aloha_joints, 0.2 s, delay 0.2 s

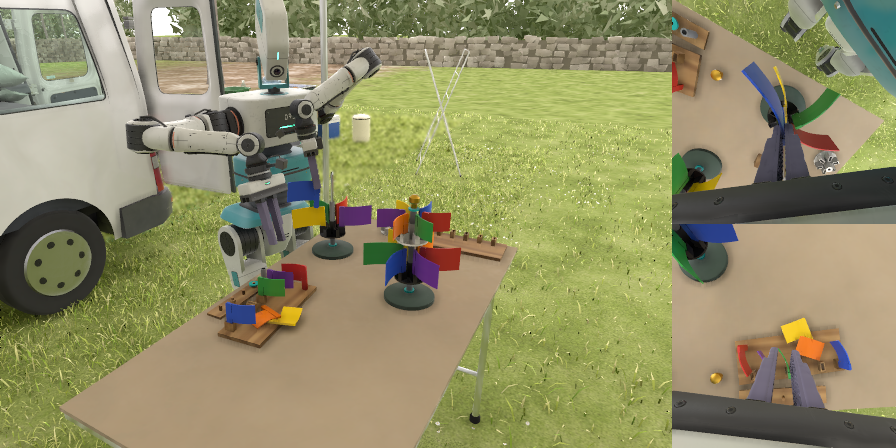R joints 109 71 -109 111 -95 73 36, 486 -349 998, 29 2 -96, 8 -100 0, 20. L joints 128 0 -106 115 -63 72 -26, 290 -13 1030, 10 13 -99, -78 62 0, 5. Torso joints 402. Base. Camera 1439 -1085 1527, -65 66 -38, 71 70 -1
[2.226, 0.007, -1.854, 2.001, -1.106, 1.254, -0.450, 0.04, 1.906, 1.236, -1.905, 1.935, -1.650, 1.272, 0.628, 0.16, 0.402, 0.000, 0.000, 0.000]

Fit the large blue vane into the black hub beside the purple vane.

[2.229, -0.024, -1.931, 1.925, -1.049, 1.245, -0.250, 0.00, 1.905, 1.235, -1.906, 1.935, -1.651, 1.270, 0.629, 0.16, 0.402, 0.000, 0.000, 0.000]
